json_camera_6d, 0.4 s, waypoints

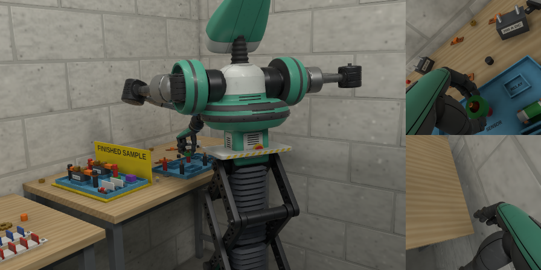R 344 -95 1954, 3 98 20, -20 -19 96, 96, tips 15 -12 123, 21 106 124, 4 106 125, -13 107 122, -28 104 102. L -71 84 1821, 1 98 21, 79 12 -60, 33, tips 15 -22 124, 24 -69 125, 6 -69 125, -10 -43 55, -22 -42 51. Base. Camera 502, -3 -98 -20
{"right": {"position": [0.344, -0.095, 1.954], "rotation": [-0.979, 0.068, -0.190, -0.200, -0.189, 0.961], "gripper": 0.096, "thumb": [0.015, -0.012, 0.123], "index": [0.021, 0.106, 0.124], "middle": [0.004, 0.106, 0.125], "ring": [-0.013, 0.107, 0.122], "little": [-0.028, 0.104, 0.102]}, "left": {"position": [-0.071, 0.084, 1.821], "rotation": [0.608, -0.176, 0.774, 0.794, 0.117, -0.597], "gripper": 0.033, "thumb": [0.015, -0.022, 0.124], "index": [0.024, -0.069, 0.125], "middle": [0.006, -0.069, 0.125], "ring": [-0.010, -0.043, 0.055], "little": [-0.022, -0.042, 0.051]}, "base": [0.000, 0.000, 0.000]}

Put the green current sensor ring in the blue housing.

{"right": {"position": [0.343, -0.096, 1.954], "rotation": [-0.979, 0.069, -0.190, -0.200, -0.190, 0.961], "gripper": 0.096, "thumb": [0.015, -0.012, 0.123], "index": [0.021, 0.106, 0.124], "middle": [0.004, 0.106, 0.125], "ring": [-0.013, 0.107, 0.122], "little": [-0.028, 0.104, 0.102]}, "left": {"position": [-0.072, 0.094, 1.823], "rotation": [0.608, -0.176, 0.774, 0.794, 0.117, -0.597], "gripper": 0.018, "thumb": [0.016, -0.035, 0.121], "index": [0.023, -0.064, 0.124], "middle": [0.006, -0.062, 0.123], "ring": [-0.010, -0.043, 0.056], "little": [-0.021, -0.042, 0.051]}, "base": [0.000, 0.000, 0.000]}
